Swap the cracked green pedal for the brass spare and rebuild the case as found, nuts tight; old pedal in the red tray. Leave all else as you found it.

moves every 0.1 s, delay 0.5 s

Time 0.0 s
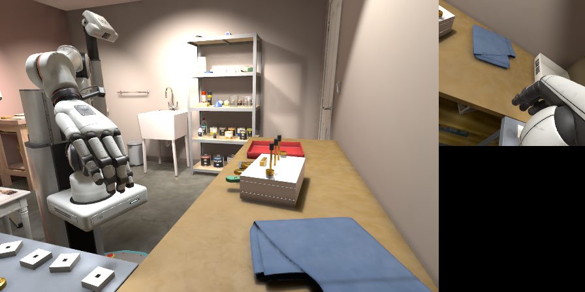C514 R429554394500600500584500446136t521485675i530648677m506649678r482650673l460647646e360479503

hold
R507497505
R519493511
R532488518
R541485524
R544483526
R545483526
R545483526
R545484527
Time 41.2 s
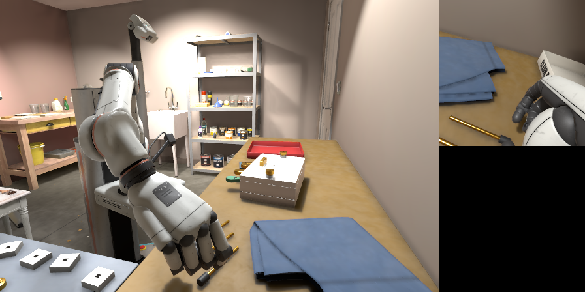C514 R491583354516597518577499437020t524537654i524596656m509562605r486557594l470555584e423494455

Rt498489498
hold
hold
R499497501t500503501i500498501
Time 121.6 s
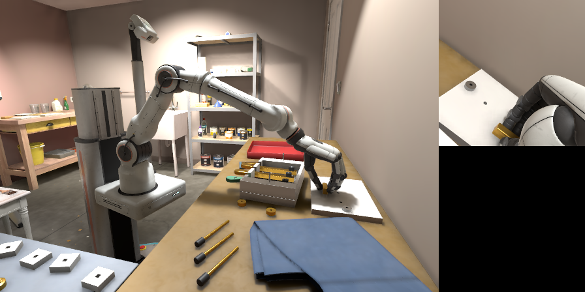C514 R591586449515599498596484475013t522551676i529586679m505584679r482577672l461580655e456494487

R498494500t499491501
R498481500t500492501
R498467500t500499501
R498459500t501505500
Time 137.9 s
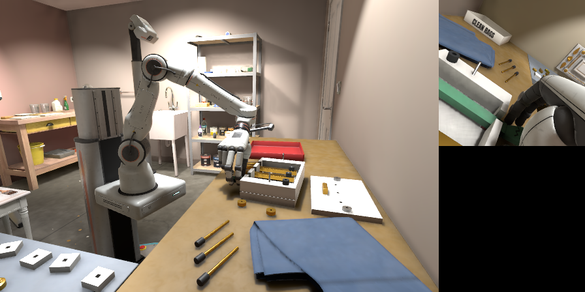C514 R518586466495597477463477410042t521538677i530595678m505608678r486553648l475546633e437483507

Rt503526493i501485496m500491500l500499496
Rt505531488i500486495m500490499l500499497
Rt505534485i499486495m500490499l500499497
Rt504534485m500489499l500499496
Rr501499501
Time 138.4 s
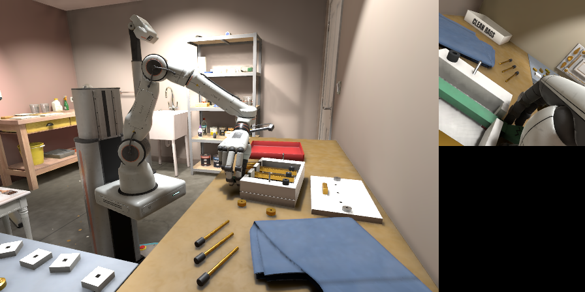C514 R518586466496597478463478410031t521545677i530591678m505603678r486553647l477544626e438483507

Ri499485495l500500497
Rt503533485l500500497
Rl500500496
hold
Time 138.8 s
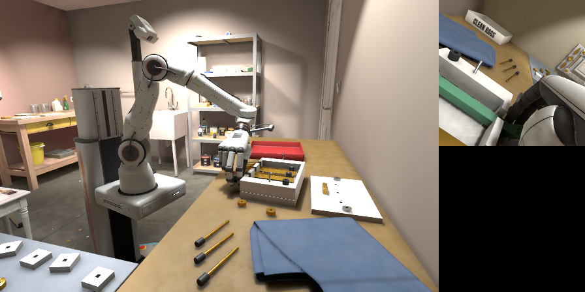C514 R518586466495597478463477410023t522551675i532588677m505602680r486553647l477542622e438483507

hold
R498497499499500498500
R498496500496500496500
R499495501495501495500t505533486r499501500l500500496
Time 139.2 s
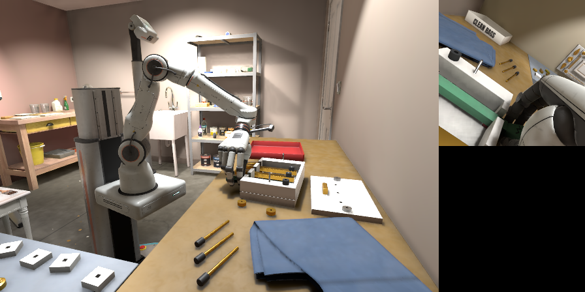C514 R518586466495597477463477410023t522551675i533588677m505602680r487551647l477542617e438483507

R499493500496501495500r499503501
R499492500r499505503l500500496
R499491500r499506505l500500496
R499491499t504533485r499507507l500500496
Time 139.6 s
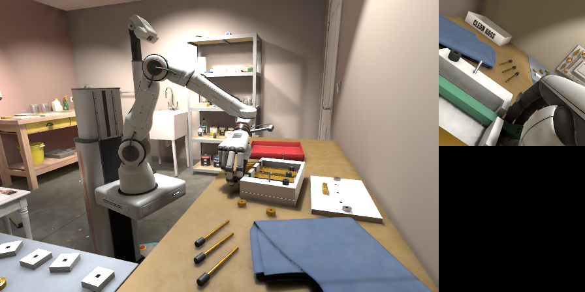C514 R518586466496597476463476410023t522551675i533588677m505601680r487551647l477542615e438483507

R499491499r499505505l500500496
R499490499499500497500l500501496
R499490499
R499490500
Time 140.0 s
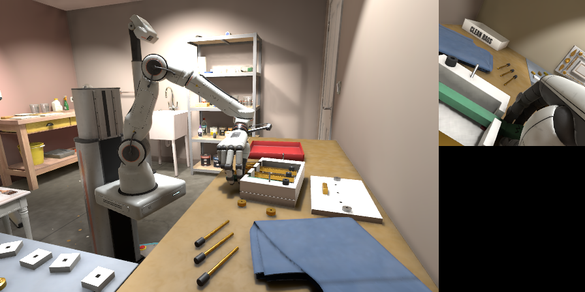C514 R518585466499596471462473411023t522551675i533588677m505602681r486552645l477542610e437482508

R499490500
R499490500
R499489500
R499489500
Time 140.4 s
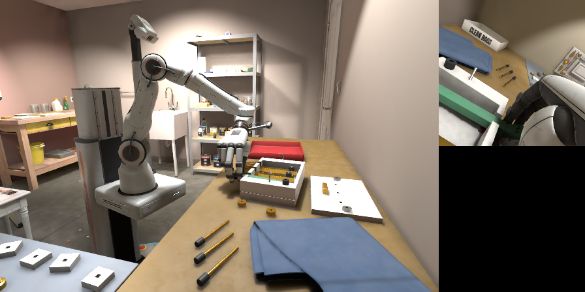C514 R518583466498596472463473411023t521550675i533588677m505601681r486552645l477542605e436482508

R498499500500500500500
Rt506534485l500501496
Rt506533485
Rl499501496
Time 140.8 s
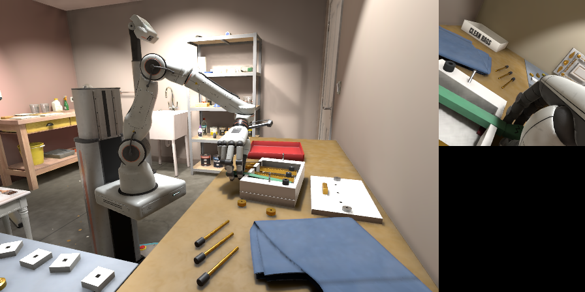C514 R518581466497596472463473411024t521550675i533588677m505601681r487553645l477542604e436482507

Rt505533485l499501496
hold
Rt504533485l499501496
R499499500l499501497
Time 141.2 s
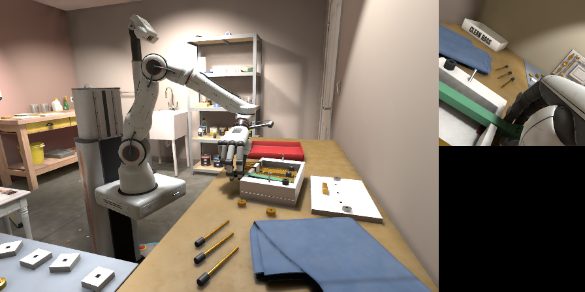C514 R518581466495596472463472411023t522551675i533588677m505602681r486553646l477543602e437482507

R499502500
R499502500
hold
R499497500
hold
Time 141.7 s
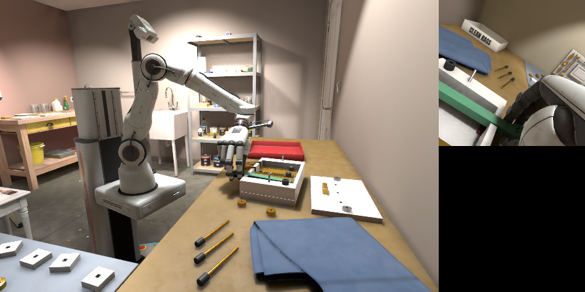C514 R518581466496596472463472411023t522551675i533588677m505602681r486553646l475545596e436482507

hold
R499497500501500498500
R499497500500500497500
R498497500499501496500
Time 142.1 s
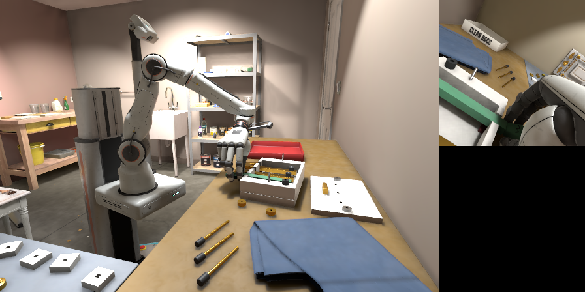C514 R518582466496596472463472411023t522551675i533588677m505602681r486553646l474545594e437482508

R498498500499500495500
R498497500499500495500
hold
R499497500500500497500
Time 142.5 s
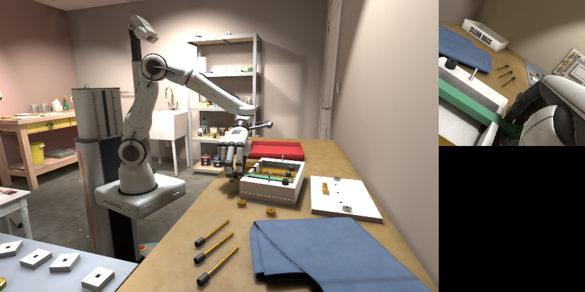C514 R518582466497596472463473411023t522551675i533588677m505602681r486553646l474545594e437482508

hold
hold
hold
R499495500
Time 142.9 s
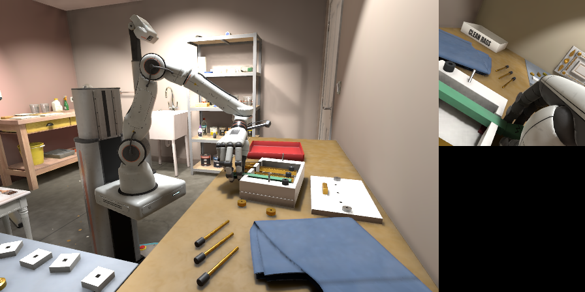C514 R518582466501596470462473412023t522551675i533588677m505602681r486553646l474545594e435482508

R499493500
R499492499
R499492499
R499493500
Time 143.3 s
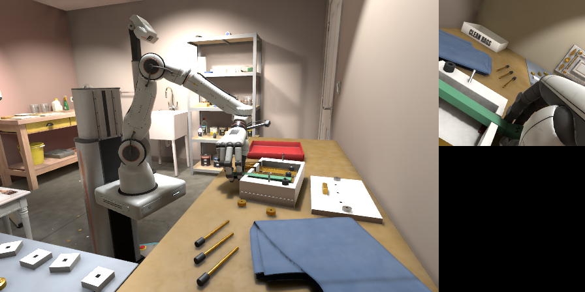C514 R518582467502596471462474411023t522551675i533588677m505602681r486553646l474545594e434482508

R499493500
R499493500
R499493500499500499500
R499493500
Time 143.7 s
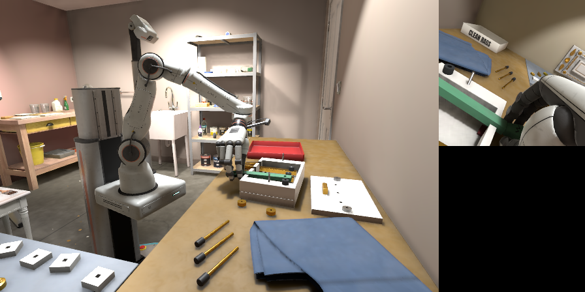C514 R518580466502596471462474411023t522551674i533588677m505602681r486554646l474545594e434481508

R499493500
R499493499
R499493499499500499500
hold
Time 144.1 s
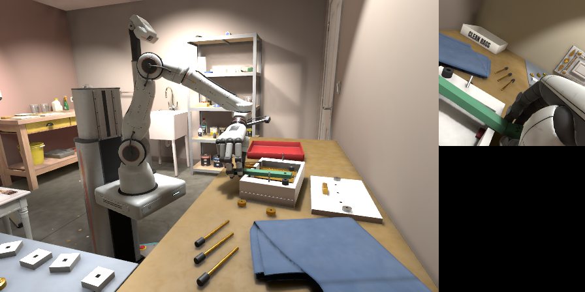C514 R518578467502596471462474411022t522552674i533589677m505602681r486554646l474545594e433481507

hold
R499498500
hold
R499494500
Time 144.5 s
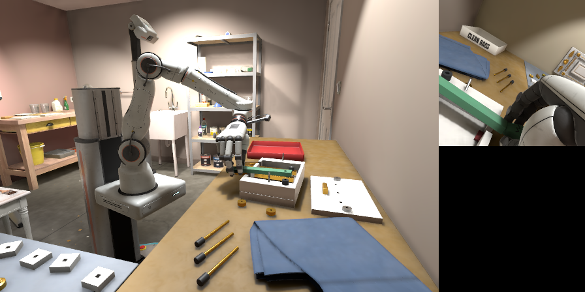C514 R518576466502596470461473412022t522552674i533589677m505602681r486554646l474545594e432481507

R499485500
R500474501
R503462504499497499500
R506460511499493499500
R511471520499487499500
R514484527499483500500
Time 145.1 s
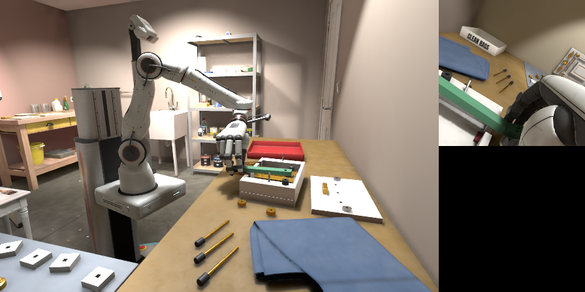C514 R518575466502595470462473412022t522552674i533589677m505602681r486554646l474545594e432481507

R515494529499481500500
R515497529500481499500
R515498530500481499500
R514498529500482499500
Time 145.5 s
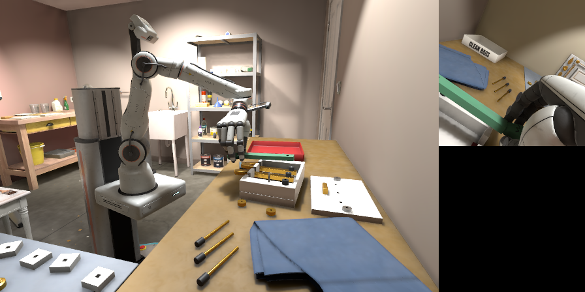C514 R520562469503595470466473410022t523552674i533589677m505602681r486554646l474545594e427479507

R515499529500481499500
R515498529501481499500
R515498529501481500500
R515497529501481500500
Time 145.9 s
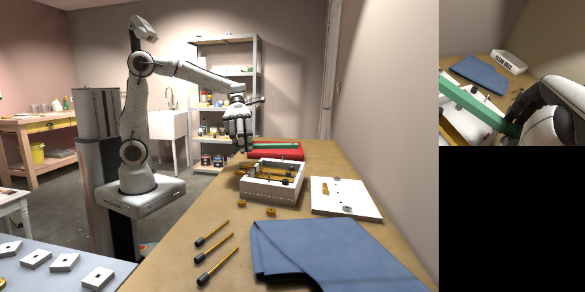C514 R527558481509595471492472404022t522552674i533589677m505602681r486554646l474545594e422479509

R515498529501481499500
R515498529501481499500
R515498528501481499500
R515497528501481499500
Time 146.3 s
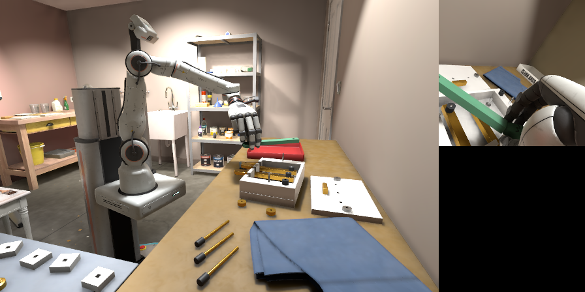C514 R535559494516595474519471406022t522552674i533589677m505602681r486554646l474545594e419478509

R515497529501481499500
R516497529502481499500
R516498529502481499500
R515498528502482499500
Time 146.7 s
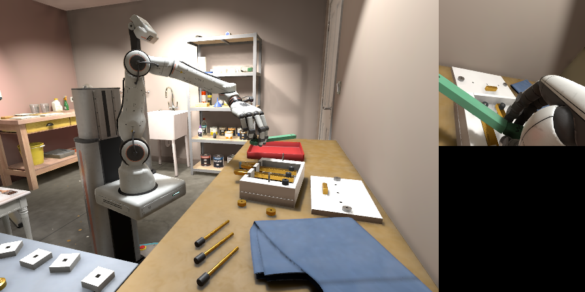C514 R542559507520596479545472415022t523552674i533589677m505602681r486554646l474545594e418478509

R516497528502482499500
R516497528502481499500
R516497528502481500500
R516497527502482500500
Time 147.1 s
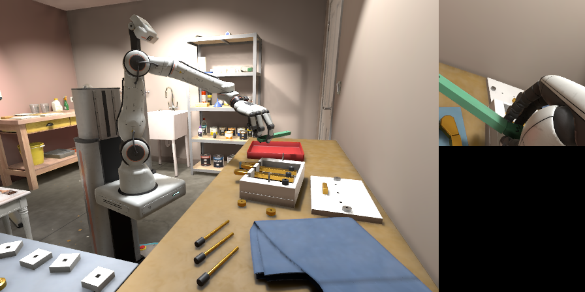C514 R550559521524596485568473432022t522552674i533589677m505602681r486554646l474545594e417478509

R517496528502481499500
R516497528502481499500
R517497529502481500500
R517498528502482500500
